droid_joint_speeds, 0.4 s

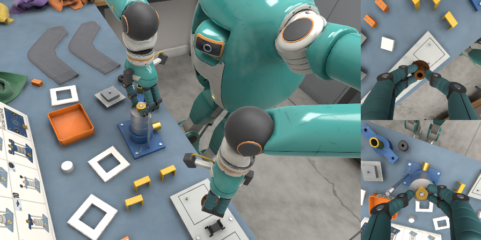R joints 112 23 -79 93 96 -85 -20, 388 98 140, 0 0 -100, -39 92 0, 26, tips 0 -22 145, 12 21 146, -12 21 146. L joints 62 111 -56 128 -80 71 -98, 335 398 122, 0 0 -100, -70 -71 0, 11, tips 0 15 145, 12 -14 146, -12 -14 145. Torso joints 450. Base. Camera 560 542 629, -38 -55 -75, -88 45 12

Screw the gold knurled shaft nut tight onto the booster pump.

[-0.01, -0.03, 0.04, -0.03, -0.02, -0.05, -2.09, 0.79, 0.000, 0.000, 0.000, 0.000, 0.000, 0.000, 0.000, 0.000, 0.000, 0.00, 0.01, 0.00, 0.00, 0.01, 0.00, 0.00, 1.00, 0.000, 0.000, 0.000, 0.000, 0.000, 0.000, 0.000, -0.002, 0.003, -0.002, 0.000, 0.000, 0.000]
